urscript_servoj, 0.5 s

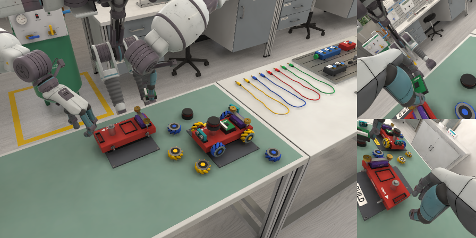R joints 88 89 -75 125 77 -43 9, 564 -382 133, -1 0 -100, 86 51 -1, 38, tips 22 29 153, 34 87 155, 9 87 154. L joints 130 7 -116 94 -42 88 57, 515 -95 159, -5 5 -100, 95 -29 -6, 50, tips 21 -20 153, 33 -90 154, 9 -90 154. Torso joints 451. Base. Camera 1369 -455 780, -67 38 -64, 50 86 -1
servoj([1.5310, 1.5596, -1.3071, 2.1897, 1.3397, -0.7507, 0.1522]) # right
rq_move(175) # right
set_thumb([0.022, 0.029, 0.153]) # right
set_index([0.034, 0.087, 0.155]) # right
set_middle([0.009, 0.087, 0.154]) # right
servoj([2.2608, 0.1188, -2.0211, 1.6483, -0.7322, 1.5277, 0.9865]) # left
rq_move(148) # left
set_thumb([0.021, -0.020, 0.153]) # left
set_index([0.033, -0.090, 0.154]) # left
set_middle([0.009, -0.090, 0.154]) # left
set_torso([0.451])
set_base([0.000, 0.000, 0.0000])

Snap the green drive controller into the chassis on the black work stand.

servoj([1.5298, 1.5583, -1.3083, 2.1903, 1.3364, -0.7497, 0.1552]) # right
rq_move(174) # right
set_middle([0.008, 0.087, 0.154]) # right
servoj([2.0755, -0.0528, -1.8953, 1.2755, -0.7484, 1.5625, 1.2044]) # left
rq_move(179) # left
set_thumb([0.023, -0.051, 0.146]) # left
set_index([0.032, -0.074, 0.151]) # left
set_middle([0.008, -0.075, 0.149]) # left
set_base([0.000, 0.000, -0.0001])
